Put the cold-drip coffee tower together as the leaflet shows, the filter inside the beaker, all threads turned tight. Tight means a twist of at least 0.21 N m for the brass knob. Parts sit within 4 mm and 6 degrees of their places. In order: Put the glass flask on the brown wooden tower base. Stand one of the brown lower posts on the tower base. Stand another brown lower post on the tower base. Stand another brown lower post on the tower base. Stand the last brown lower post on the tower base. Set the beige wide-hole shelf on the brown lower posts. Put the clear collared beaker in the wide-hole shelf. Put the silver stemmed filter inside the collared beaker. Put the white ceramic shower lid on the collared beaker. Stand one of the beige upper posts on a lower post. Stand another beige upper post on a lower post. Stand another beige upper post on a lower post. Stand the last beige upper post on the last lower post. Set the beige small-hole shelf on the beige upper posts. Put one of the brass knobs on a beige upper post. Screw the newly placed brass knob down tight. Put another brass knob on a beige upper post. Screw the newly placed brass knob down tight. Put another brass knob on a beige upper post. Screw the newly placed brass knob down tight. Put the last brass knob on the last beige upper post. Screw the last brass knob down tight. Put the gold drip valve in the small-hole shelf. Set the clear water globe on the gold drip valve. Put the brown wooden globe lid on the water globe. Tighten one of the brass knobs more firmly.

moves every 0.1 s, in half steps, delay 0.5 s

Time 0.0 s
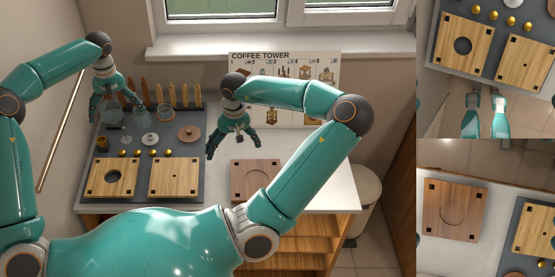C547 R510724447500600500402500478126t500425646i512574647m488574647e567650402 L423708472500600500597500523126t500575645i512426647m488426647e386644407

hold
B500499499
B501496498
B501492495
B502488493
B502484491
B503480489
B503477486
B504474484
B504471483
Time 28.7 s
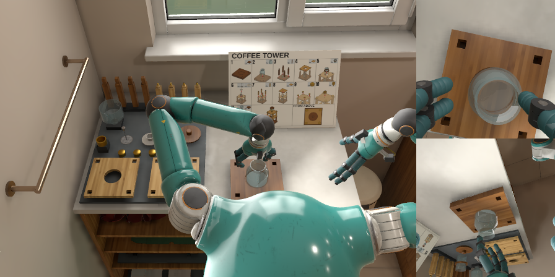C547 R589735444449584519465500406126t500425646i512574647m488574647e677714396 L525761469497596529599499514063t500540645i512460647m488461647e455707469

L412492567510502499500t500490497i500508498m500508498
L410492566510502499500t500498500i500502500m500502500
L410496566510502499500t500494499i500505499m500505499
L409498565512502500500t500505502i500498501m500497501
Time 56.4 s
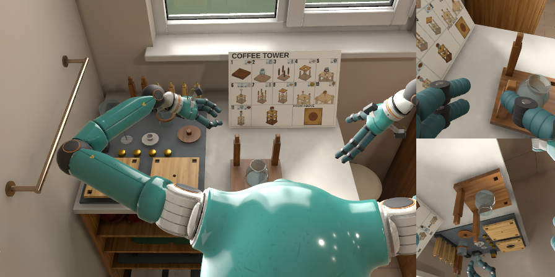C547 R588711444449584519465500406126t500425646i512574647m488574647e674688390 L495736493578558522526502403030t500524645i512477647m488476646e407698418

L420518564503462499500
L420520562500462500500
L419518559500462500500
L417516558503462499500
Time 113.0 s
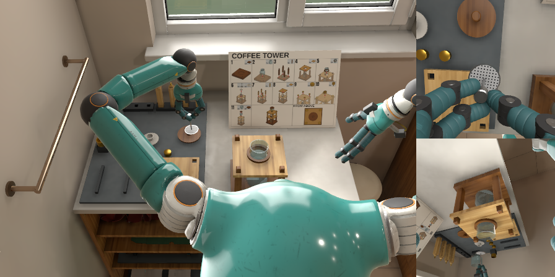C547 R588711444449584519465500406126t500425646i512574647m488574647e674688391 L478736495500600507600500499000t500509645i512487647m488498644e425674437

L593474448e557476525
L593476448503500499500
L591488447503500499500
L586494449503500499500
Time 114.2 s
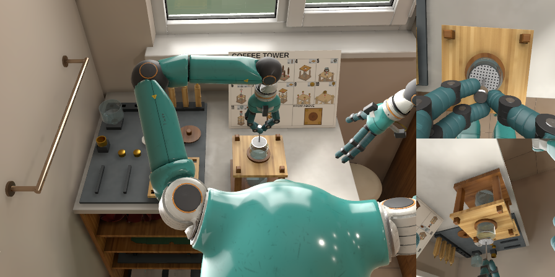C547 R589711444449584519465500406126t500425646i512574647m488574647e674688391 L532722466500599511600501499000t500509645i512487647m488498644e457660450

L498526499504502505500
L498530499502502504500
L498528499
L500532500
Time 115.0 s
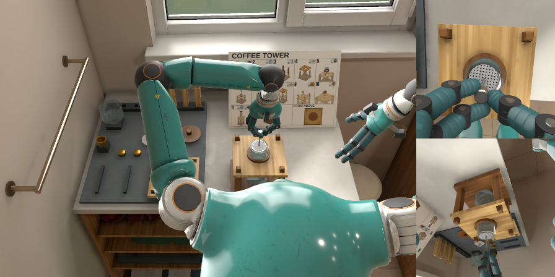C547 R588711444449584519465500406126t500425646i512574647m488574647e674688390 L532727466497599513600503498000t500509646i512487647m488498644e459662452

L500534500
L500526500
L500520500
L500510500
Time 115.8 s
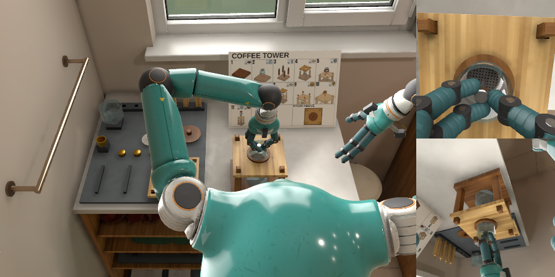C547 R588711444449584519465500406126t500425646i512574647m488574647e674688390 L532743466497599513600503498000t500509646i512487647m488498644e460669455

L500492500t500501500i500501500m500499500
L500492500t500501500i500499500m500498500
Lt500502500i500497500m500497501
Lt500503499i500496499m500496500
hold
Lt500503500i500499500m500495501
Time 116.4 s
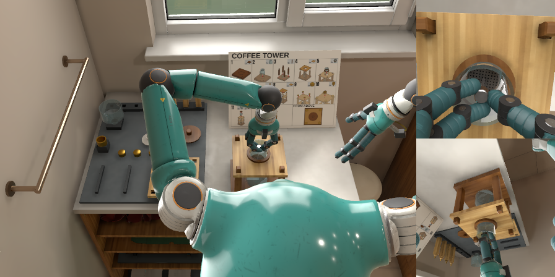C547 R588711444449584519465500406126t500425646i512574647m488574647e674688390 L532744466497599513600503498000t500509646i512487647m488498644e460670455

hold
hold
Lm500499500
hold
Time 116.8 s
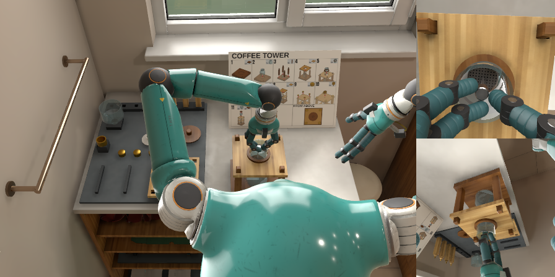C547 R588711444449584519465500406126t500425646i512574647m488574647e674688390 L532743466498599513600503498005t500512646i512484647m488495645e460670455

hold
L499480497t500501500
L498462496
L487460506498500499500i500502500m500498501
L470472519496500500500t500504500i500498500m500493501
L446488536494498499500t500512500i500490500m500484502
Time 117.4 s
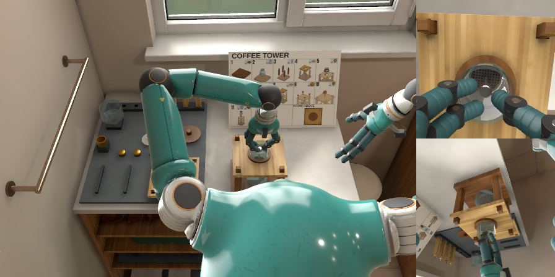C547 R588711444449584519465500406126t500425646i512574647m488574647e674688390 L532743466497599513600503498009t500514646i512484647m488491645e460670455

L432502548494498499500t500513500i500488500m500483501e443508483
L421512556496500500500e439512481
L417518558496500500500e442516480
L416522560496500500500
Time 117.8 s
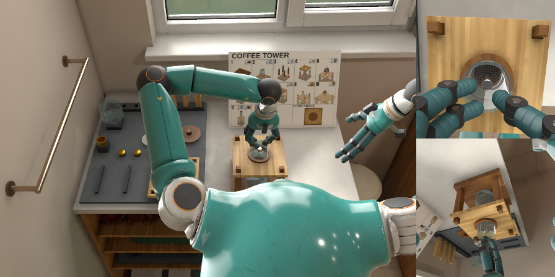C547 R588711444449584519465500406126t500425646i512574647m488574647e674688390 L531737466498599513600503498011t500515646i512484647m488491645e458667453

L416524560496500500500
L414530559
L415532557497500501500
L416536555497498501500
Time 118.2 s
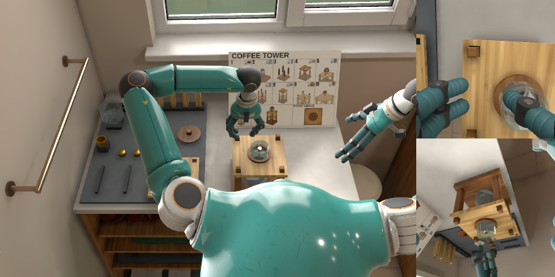C547 R588711444449584519465500406126t500425646i512574647m488574647e674688390 L516736475498600509600502498036t500527646i512474647m488475647e446668449

L418540552497498501500
L418540549498500499500
L416540548498500499500e483520493
L413540546498500499500e487518495
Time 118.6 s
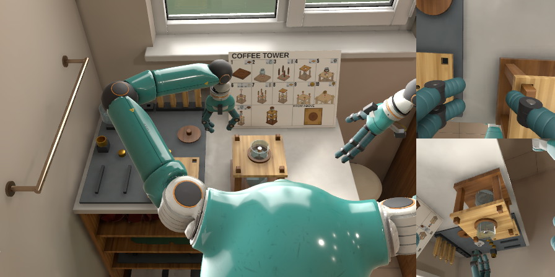C547 R588711444449584519465500406126t500425646i512574647m488574647e674688390 L498742488499600505600501498039t500529646i512472647m488472647e436673445

L414540544
L412542543
L413538546500500500500
L411538545
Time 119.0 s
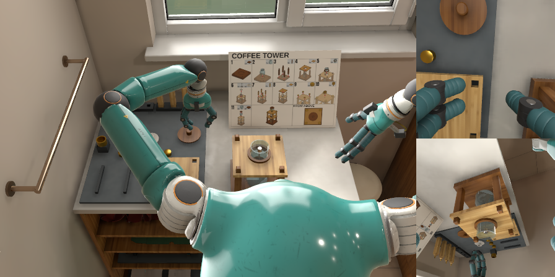C547 R588711444449584519465500406126t500425646i512574647m488574647e674688390 L479750499499600502600501499039t500529646i512472647m488472647e430679443

L413536542
L419534538
L430534533
L447532522500498500500
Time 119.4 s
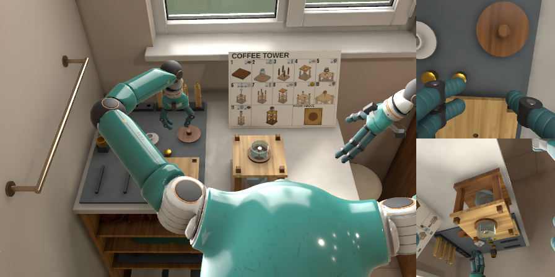C547 R588711444449584519465500406126t500425646i512574647m488574647e674688391 L460759508500600501600500499039t500529646i512472647m488472647e428684442

L464528514
L480516507
hold
hold
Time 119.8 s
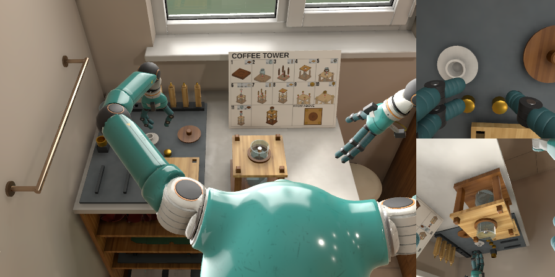C547 R588711444449584519465500406126t500425646i512574647m488574647e674688391 L440767517500600500600500499039t500529646i512472647m488472647e430692445

hold
L501516494
L502532489t500499500i500502500m500501500
L501542487m500502500
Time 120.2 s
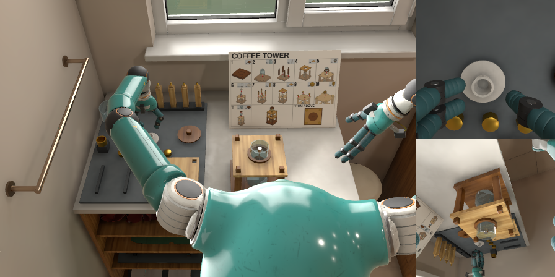C547 R588711444449584519465500406126t500425646i512574647m488574647e674688391 L432773520500600500600500499039t500529646i512472647m488472647e434698447

L501540491
L500538493t500499500m500501500
L501530498
L500518500
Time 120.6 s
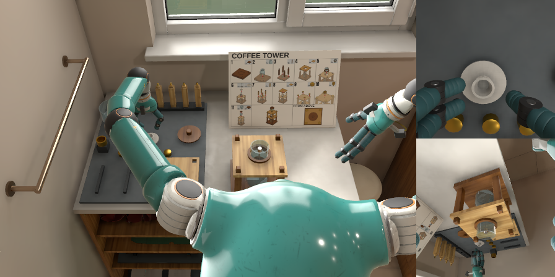C547 R588711444449584519465500406126t500425646i512574647m488574647e674688391 L432775519500600500600500499039t500529646i512472647m488472647e433698447

hold
hold
Lt500495500i500505500m500504500
Li500506500m500505500
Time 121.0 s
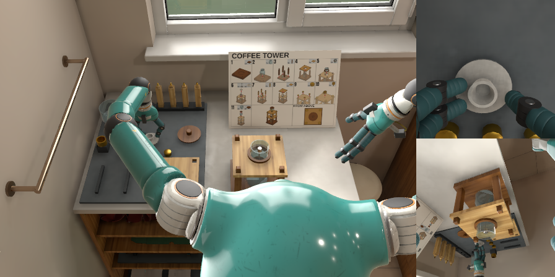C547 R588711444449584519465500406126t500425646i512574647m488574647e674688391 L432783517500600500600500499036t500528646i512474647m488474647e432702446

Lt500494500i500506500m500505500
Lt500494500i500506500m500505500
Lt500495500i500503500m500505500
Lt500494500i500501499m500505500
Lt500500499i500500499m500505500
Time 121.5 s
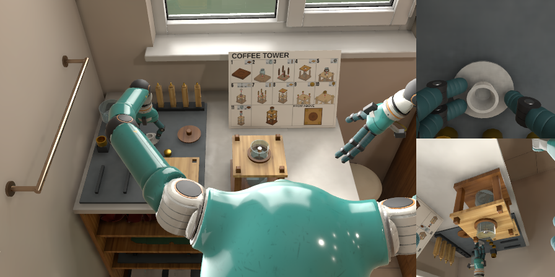C547 R588711444449584519465500406126t500425646i512574647m488574647e674688391 L432785517500600500600500499035t500526646i512475647m488474647e433703446

Lt500495498i500505498m500502499
Lt500490496i500511497m500507497
Lt500487495i500512497m500508497
hold
